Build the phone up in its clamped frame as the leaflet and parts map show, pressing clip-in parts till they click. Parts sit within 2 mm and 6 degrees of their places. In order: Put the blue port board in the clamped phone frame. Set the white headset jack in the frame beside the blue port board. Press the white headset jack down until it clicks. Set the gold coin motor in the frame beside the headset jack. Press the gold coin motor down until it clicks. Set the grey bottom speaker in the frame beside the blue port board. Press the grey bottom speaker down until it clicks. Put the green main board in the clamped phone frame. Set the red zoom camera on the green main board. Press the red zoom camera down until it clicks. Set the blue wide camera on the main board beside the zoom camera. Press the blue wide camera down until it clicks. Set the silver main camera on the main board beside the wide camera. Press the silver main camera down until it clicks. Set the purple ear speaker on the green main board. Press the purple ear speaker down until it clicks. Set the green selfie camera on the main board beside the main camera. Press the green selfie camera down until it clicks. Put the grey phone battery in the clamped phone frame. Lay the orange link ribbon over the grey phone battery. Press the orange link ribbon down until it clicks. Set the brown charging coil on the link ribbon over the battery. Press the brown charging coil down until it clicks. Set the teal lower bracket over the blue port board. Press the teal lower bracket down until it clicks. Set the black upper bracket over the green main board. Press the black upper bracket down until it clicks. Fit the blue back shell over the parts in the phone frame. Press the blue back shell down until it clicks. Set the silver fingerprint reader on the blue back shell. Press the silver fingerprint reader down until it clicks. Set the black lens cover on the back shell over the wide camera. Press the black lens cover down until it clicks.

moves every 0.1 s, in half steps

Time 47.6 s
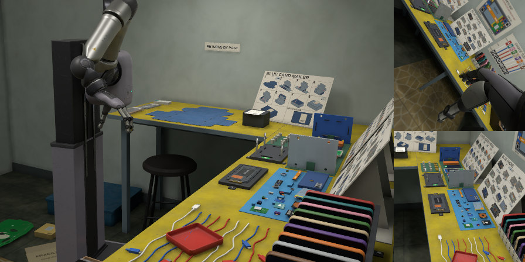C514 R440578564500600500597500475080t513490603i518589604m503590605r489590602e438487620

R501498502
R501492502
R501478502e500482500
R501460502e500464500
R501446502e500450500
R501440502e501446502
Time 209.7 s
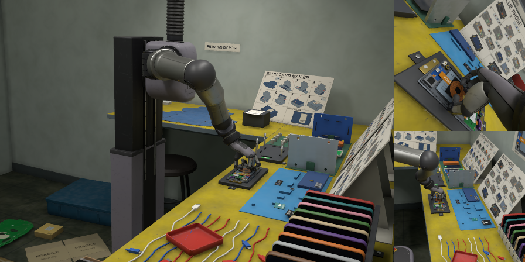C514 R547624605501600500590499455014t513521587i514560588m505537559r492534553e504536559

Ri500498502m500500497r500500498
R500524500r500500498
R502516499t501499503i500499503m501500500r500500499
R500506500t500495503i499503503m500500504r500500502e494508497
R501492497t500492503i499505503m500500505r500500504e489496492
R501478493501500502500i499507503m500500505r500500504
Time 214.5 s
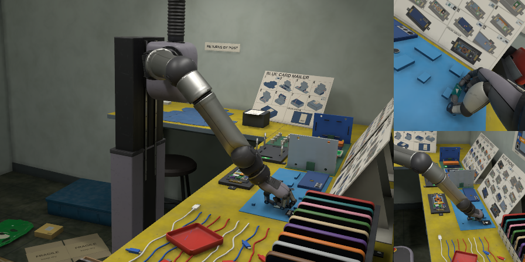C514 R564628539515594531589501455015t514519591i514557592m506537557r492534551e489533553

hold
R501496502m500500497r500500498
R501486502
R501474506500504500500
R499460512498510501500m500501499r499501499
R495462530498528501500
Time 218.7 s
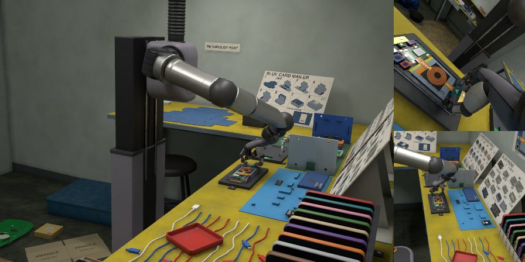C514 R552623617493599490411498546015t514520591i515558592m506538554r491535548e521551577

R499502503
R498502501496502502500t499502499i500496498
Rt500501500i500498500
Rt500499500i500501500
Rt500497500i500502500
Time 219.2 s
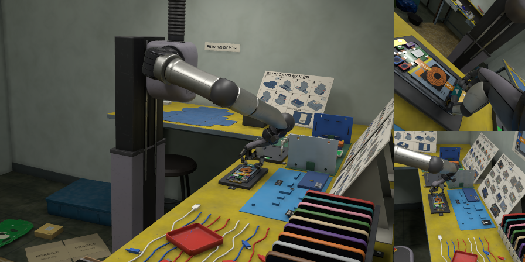C514 R552623617491599487412498547015t514520591i514558592m506538554r491535548e522551579

Rt500496500i500504500
Rt500498500i500504500m500499503r500499502
R499498503m500500505r500499504
Rm500500505r500498505
Rm500500505r500499505
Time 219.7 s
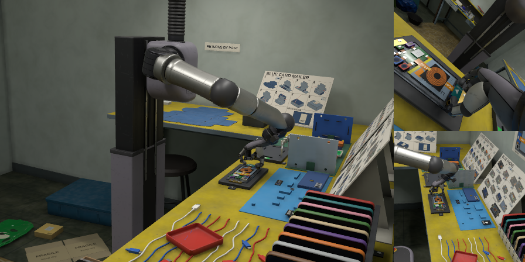C514 R552623617491599487412498547020t514517591i514562592m506537558r491534552e522551579

R501494502m500499504
R499492503502500499500t501505500i500495500r500500503
R499490503510500493500
R500490504519500488500i500494500
R500492504521500484500t500503500i500494500
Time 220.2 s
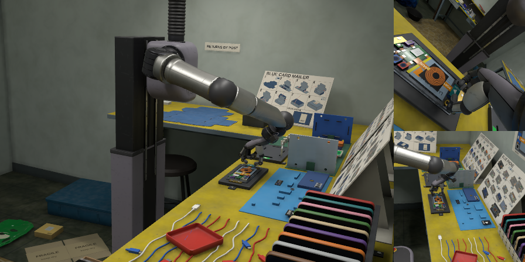C514 R552622618494599492412499547013t515521591i514557592m506536562r491534556e521550577

R499494503519500488500i501494500
R499498503511500492500i501494500
R499498503t500502500i501494500
Rt500503500i500494500
Rt500504500i500494500
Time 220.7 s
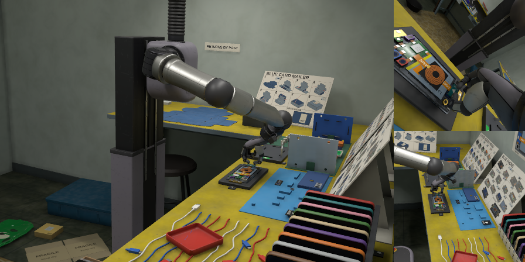C514 R553622618500600500412500547005t514525591i515548592m506536562r491534556e518550574

Rt500504499i501494499
Rt500504499i501495499
Rt500503499
Rt500504500
Rt500504500
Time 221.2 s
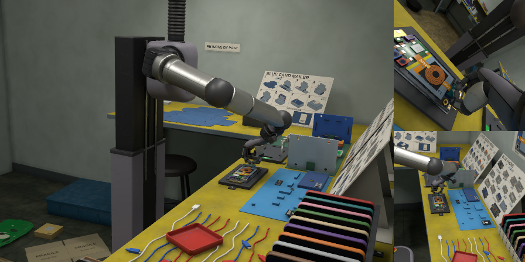C514 R553622618500600500412500547000t514530590i516542591m506536562r491534556e518550573

Rt500505500
R499500503505500497500t500505500
R499500503514500493500t500505500
R499502503518500491500t500500499
R498502501514500493500t501502498i501497498m500500499r500500498
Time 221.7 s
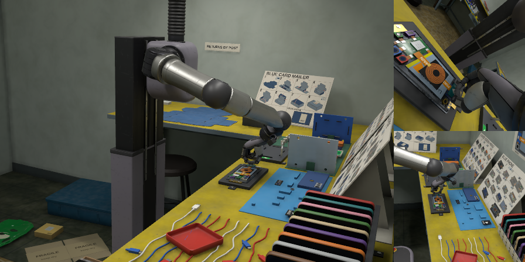C514 R553622618503600506412500547000t514534591i516543592m506536562r491534556e516551572

R501504502509500495500m500500498
R501506502i500497498m500500497r500500497
R501510502
R498516501m500500498r500500498
R498518501m500501498r500501498
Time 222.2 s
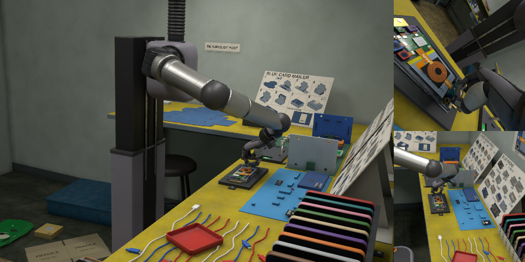C514 R553623619505599510412500547000t515533590i516542590m506536559r491534552e515552571

R498522501t500503499i500497499
R498526501t501504499m500500498r500501498
R500528500m500500498r500501498
Rm500500498
Ri500497500m500500498r500501498
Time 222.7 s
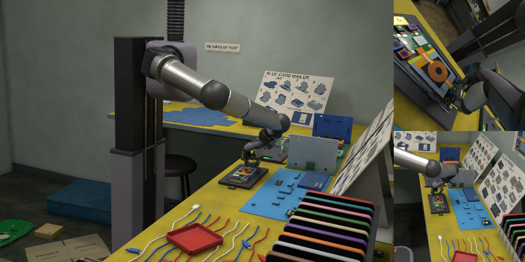C514 R553624619505599510412500547000t515533589i517541589m506537555r491535549e515552572

R500526500
Rm500500499
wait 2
R500518500t500502502i500500502
R500508500t499491506i498512506m500500502r500499503
R500492500500500500500t498478507i496526507m499499506r500498506
R499478498500498500500t498475506i496531506m499500504
R502478490500490500500t498474504i496532504m500500505r500499504
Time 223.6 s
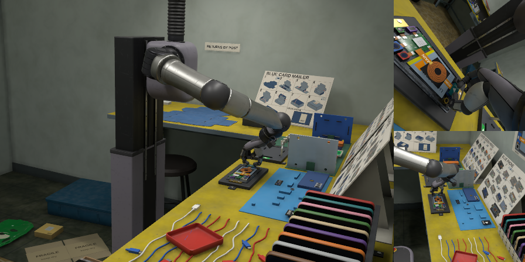C514 R553623619505599509412500547006t514525592i515552593m505536558r491534552e515551571

R504484478500478500500t499480500i498520500m500500504r500500502
R511488452498452501500t500493500i500505500m500500503
R517494425497426499500t500499500i500498500
R522498403496404500500e522486520
R524498390496392500500t500502500
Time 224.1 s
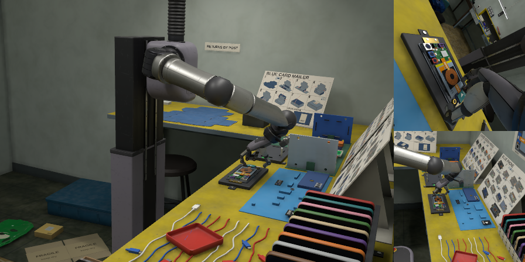C514 R555620608502600510401501513038t513505595i512574595m505537562r491534555e518549573

R525498383496386500500
R526498381496382500500
R526498381495382498500
R526498381495380498500
R526498381494380497500
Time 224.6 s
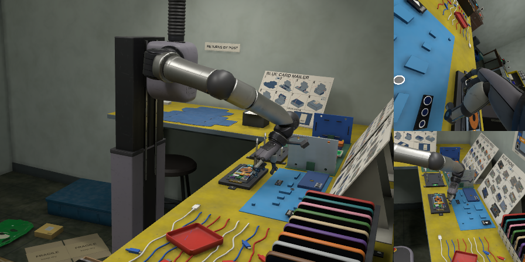C514 R560621583496600506422501437037t513505595i512574595m505537562r491534555e519543572

R526498381495380496500
R524498381496382497500
R524498381498382496500
R522496382498382496500
R522496382498380496500e412478440
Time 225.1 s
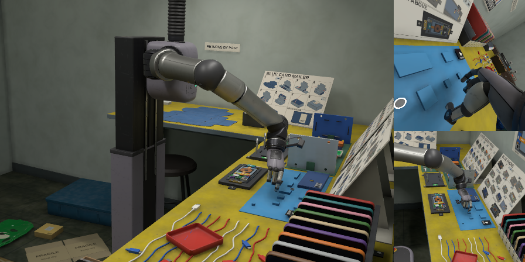C514 R565621558496600501494501400037t513505595i512574595m505537562r491534555e508535562

R522498382500380496500
R522498382500380496500
R522500382503382496500
R520502388503388496500
R517502408502408495500
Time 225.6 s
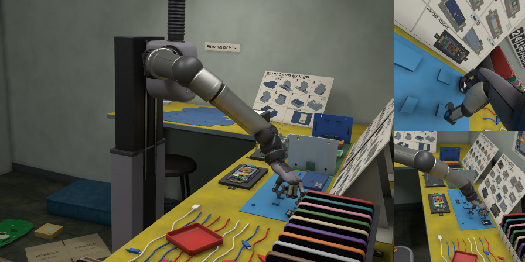C514 R570622535497600501570503428037t513505595i512574595m505537562r491534555e494533554

R517504428499432494500
R514506450498452492500
R510508468497470495500
R506508481
R503506492
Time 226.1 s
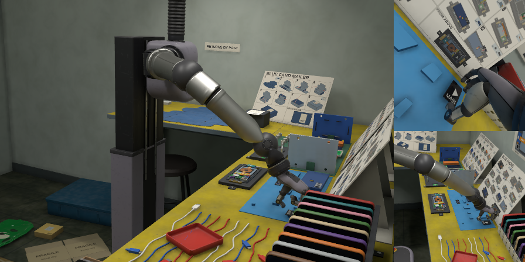C514 R572623524500600501589501455037t513505595i512574595m505537562r491534555e494536554

hold
hold
hold
hold
R499502503500498500500
R500506504
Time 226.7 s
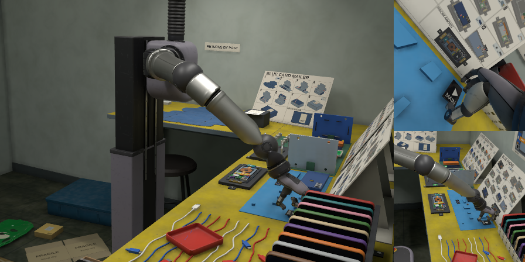C514 R572624524500600500590500457037t513505595i512574595m505537562r491534555e494537555

R500512504
R500514504
R500512504
R500508504
hold
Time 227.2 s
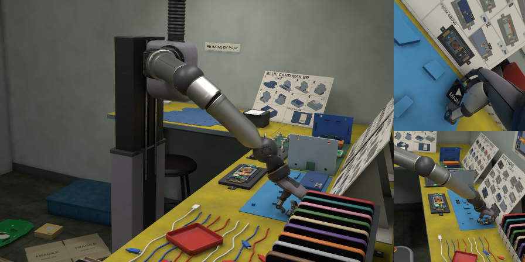C514 R572627524500600501591500458037t513505595i512574595m505537562r491534555e495539555

hold
hold
Rt500505496i501494496
hold
hold
Rt500504498i500496499
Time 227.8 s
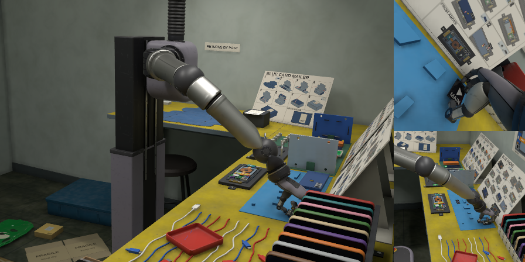C514 R573627524500600500591500458030t513510591i513568592m505537562r491534555e495539555

Rt500501500i500499500
Rt500502500i500496499m500500499r500500499
Rt500502500i501495499m500500497r500500497
Rt500504500i501494499
Rt501505499m500500497
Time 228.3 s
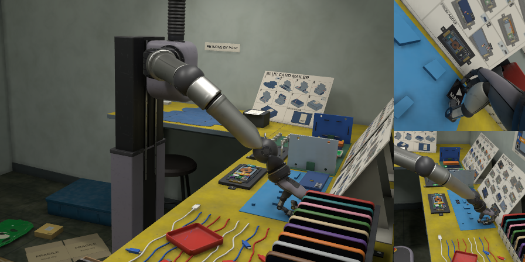C514 R573627524500600500591500458028t513511591i513566591m505537560r491534553e495539555

Rm500500497r500500498
Rt501505499r500500498
Ri501495499m500500497r500500498
Rr500501498
hold
Rt499504499m500501498r500501498
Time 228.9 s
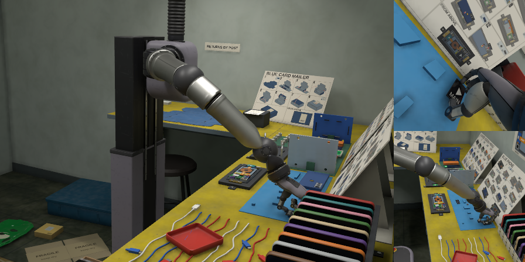C514 R573627524500600500591500458027t514512591i514566591m505537556r491535549e495539555

R499494503
R499484503
R495472507
R491462518
R477466546e486440494
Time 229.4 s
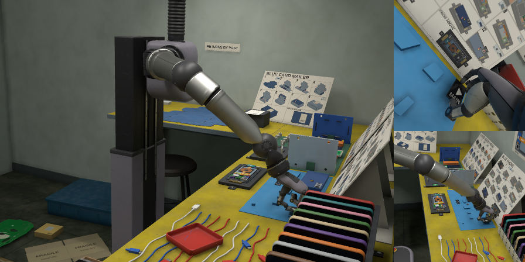C514 R572624525500600500591500458027t513512591i514567592m505538554r491535548e494536554

R462480574e469448489
R446492605e438472481
R437496625e417498476
R434494636e414514477
R434490641
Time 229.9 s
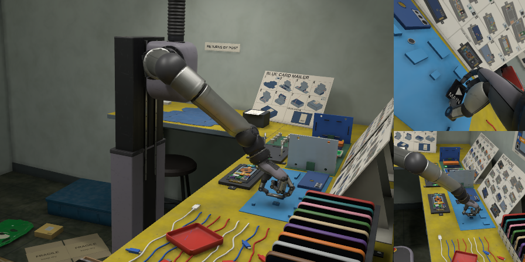C514 R560622547499600501590501457027t513512591i514567592m505538554r491535548e482531551

R433492643
R433494643
R431496644
R430498643500500500500
R432498637e505524502
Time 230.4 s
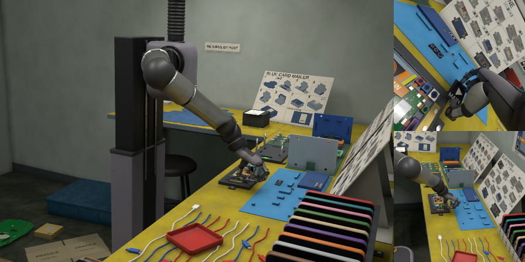C514 R547621576500600500590500457027t513512591i514567592m505538554r491535548e474534549

R438498627e517526502
R452502602
R465504572
R481508541
R491508521
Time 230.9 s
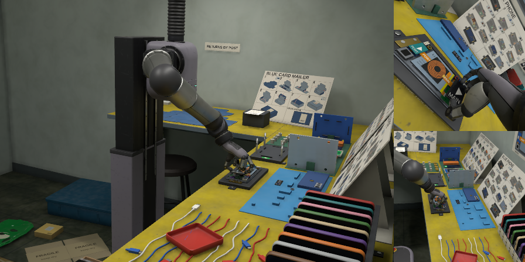C514 R539622593500600500590500457027t513512591i514567592m505538554r491535548e478539550

hold
hold
hold
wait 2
R499500498514502493500
R499502498527504486500
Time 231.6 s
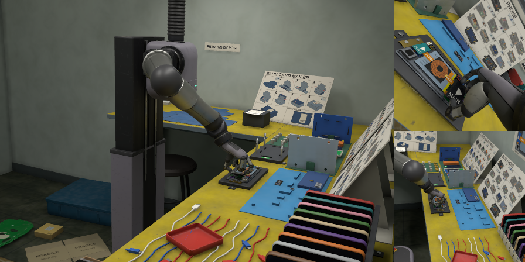C514 R538622593501600502590500457027t513512591i514567592m505538554r491535548e478539550

R496504497527504486500
R497504499518502491500
hold
R501502502t501503499i500496499
Rt500501500i500498500
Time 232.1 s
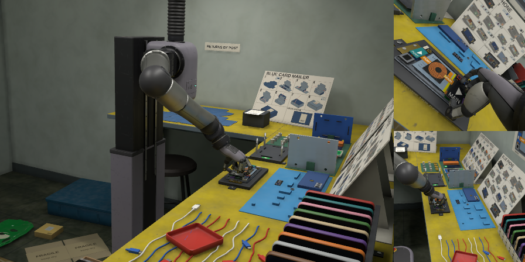C514 R538623593507599514590500456027t513512591i514567592m505538554r491535548e471540549

Rt500499500i500501500
Rt499498500i500502500
Rt499496501i500504501
R501500502
Rm500499504r500499503
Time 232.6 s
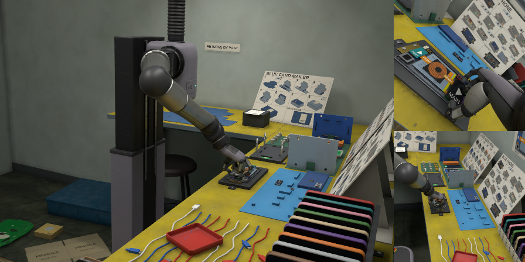C514 R538623593507599514590500456032t512509592i514570592m505538554r491535548e471540549

Ri499501501r500499504
Rm500499504r500499504
R501496502m500500502
R500492500498500501500t501504499i500497499m500500505r500500504
R501490497489500506500t501505498i500496498m500500504
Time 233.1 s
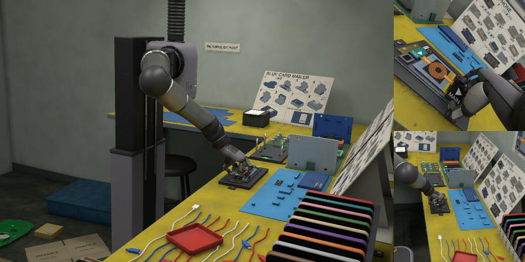C514 R538623593507599514590500456032t512509592i513570593m505537559r491534553e471540549

R501488497480500510500t501505499
R501490497477500512500t500504499i500496499
R501494497480500510500t500504500i500495500
R499496498488500506500
R500498500493500504500t501503500i501495500
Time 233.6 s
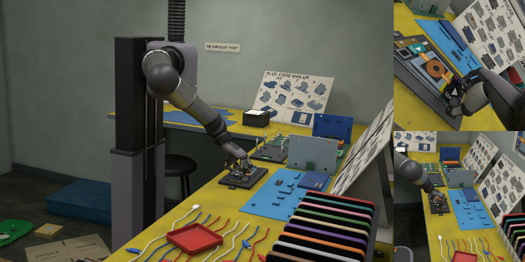C514 R538621592501600502590500456021t513515591i514563591m505536562r491534555e477538550

Ri501495500
Ri500495500
Rt499496500i500495500
Rt499496500i500495500
Ri500495500
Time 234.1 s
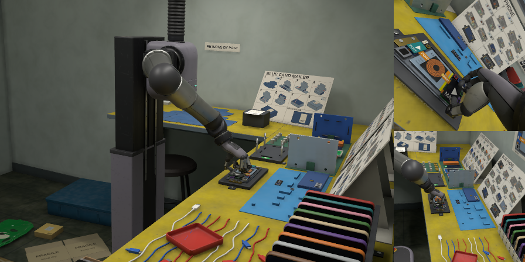C514 R538621592500600500590500456019t513515591i514556591m505536562r491534555e478538550

Ri501495500
Ri501495500
Ri501495500
Ri500495500
Ri500495500
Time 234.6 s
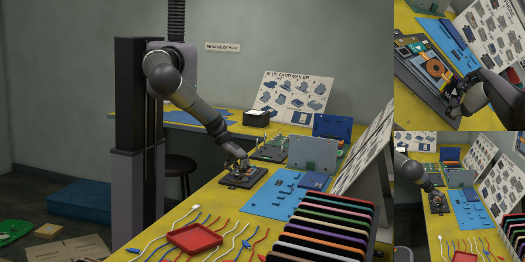C514 R538621592500600500590500456017t513513591i516549592m505536562r491534555e478538550

Ri500495500
Ri501495500
Rt500502500i500499499
Rt500503500i500497500
R501500502495500503500t501505500i500498500
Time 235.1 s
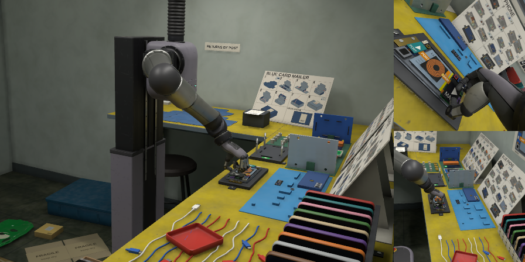C514 R538621592500600500590500456013t513514591i516544591m505536562r491534555e478538550

R502500504489500506500t501505500e517506502
R502502504485500506500t501505500
R502502504485500506500t501505500
R500502504489500506500t501505500
R502502504493500504500t500505500
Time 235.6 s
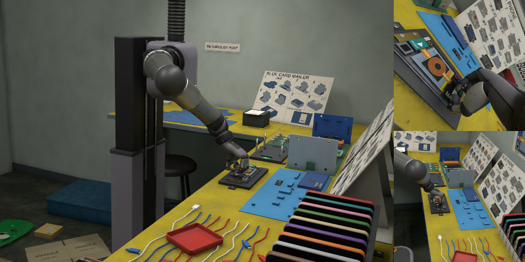C514 R538622592496600492590500456004t514522591i516542592m505536562r491534555e482539551

Rt500505500
R501502502t500505500
R500504500t500506500
R498508501t500506500
R499512503t500506500
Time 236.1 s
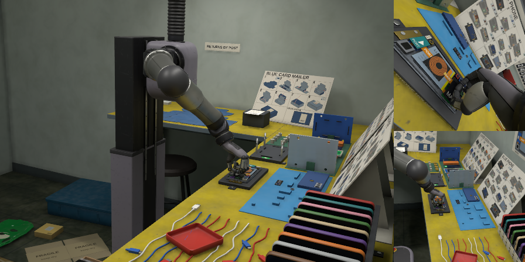C514 R538623592496599491590500456000t515530591i516542592m505536562r491534555e484540551

R499516503t500505500
R499522503t500505500
R501526502
R500530500t500500499i500499500
R500530500t501502499i501496499m500500498r500500498
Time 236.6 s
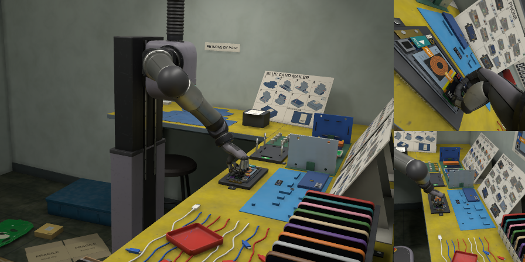C514 R538623592497600490590498455000t514533590i516542590m505536562r491534555e484540552

Rt501503499m500500497
Rr500500497
Rm500500497
Rm500500497r500500498
hold
Rm500500497r500500498
R498522505t500501503i499500504m500500499
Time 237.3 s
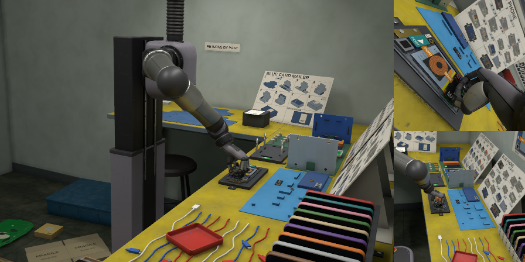C514 R538624591497600491589498455000t515532589i517541589m505537557r491534552e484540551

R498512505t501486514i497516515m500500502r500500501
R498496505t499467517i496539517m500500505r500500504
R497474504t498459514i496547514m500500503r500500505
R503474501t498455507i497552505m500500502
R514486497t499454495i499545493m500500503
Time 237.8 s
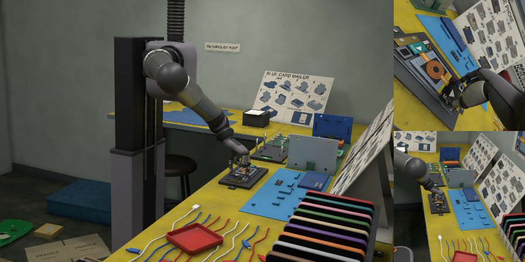C514 R539619592497600491590499456025t513516606i513571607m505536560r491534555e483538551

R538484500500500500500t500477493i500512496
R559486505502500499500t501496499i500498501
R576492508504498498500t501506502e549496517
R587496507t500507503i500494503e552498518
R591498506504500498500
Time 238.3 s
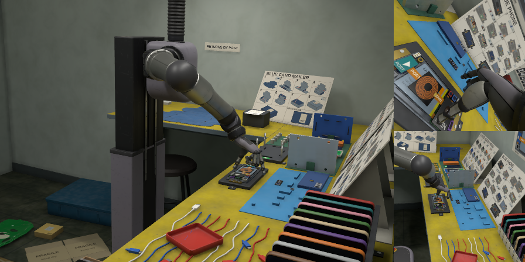C514 R550618592496600492590500456062t513488603i513590603m505536563r491534556e491536553

R592498508504500498500
R592498508504500498500
R592498508503500496500
R594498507504498495500
R591498506e551510532
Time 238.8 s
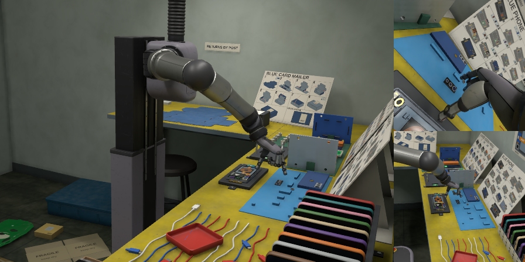C514 R567618593497600494590500456059t512490603i513588604m505536563r491534556e503535559

R591498506504498498500
R591498506504500498500
R592498508505500497500
R592498508
R592498508503500496500
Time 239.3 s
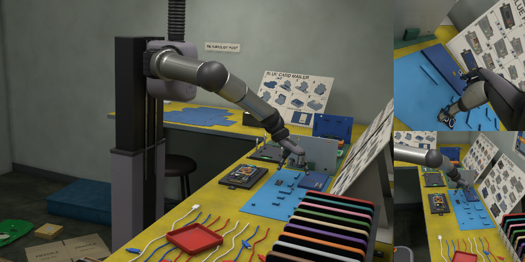C514 R587618594498600498590501457059t512490603i513588604m505536563r491534556e513537566

R591498506503498496500
R582504507503498496500e542524546
R568512505
R550518505504500498500
R529518503
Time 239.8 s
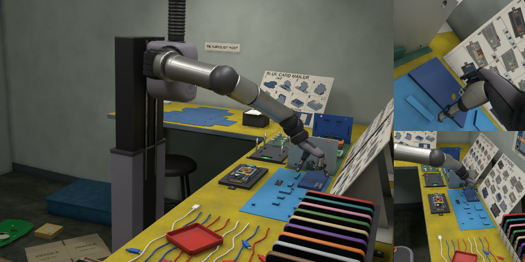C514 R602619595499600500590500457059t512490603i513588604m505536563r491534556e521541575

R513514502
R504508503
hold
hold
R498500501
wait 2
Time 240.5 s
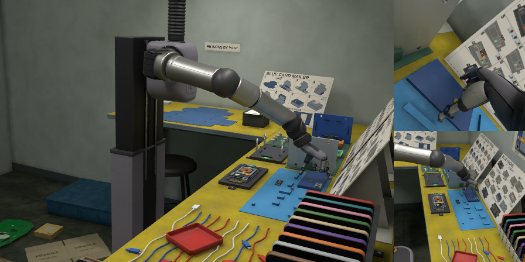C514 R605621595500600501590500457059t512490603i513588604m505536563r491534556e522543577

R498504501
R496510502
R497516504498502501500
R497518504
R499516503
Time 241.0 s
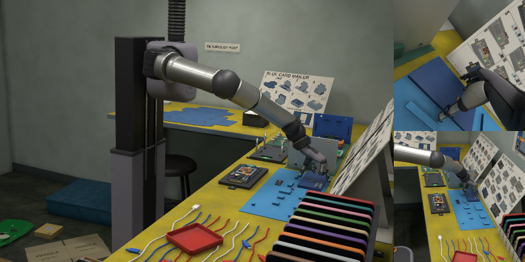C514 R605624595499600500590501457059t512490603i513588604m505536563r491534556e523544578

R499512503
hold
hold
R498500501
Rt500504501i500496501
Rt500505501i500495501
